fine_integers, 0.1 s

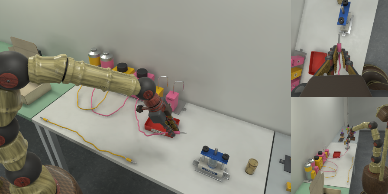R 460 -433 207, 29 -32 -90, -94 -26 -22, 12. Base. Camera -202 -669 954, 68 38 -63, 48 -88 0
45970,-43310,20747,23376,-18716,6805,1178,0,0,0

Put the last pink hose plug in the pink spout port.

45643,-41789,22943,23761,-17043,8492,0,4,0,1
